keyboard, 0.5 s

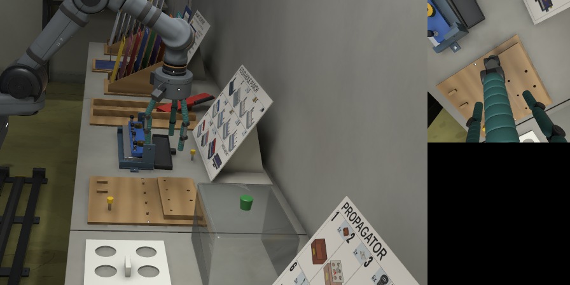R -61 600 1574, -2 100 8, 94 -1 35, 91. Base. Camera 742, 4 35 93, 99 -12 0

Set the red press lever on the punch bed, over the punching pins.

B 0 21 0.0
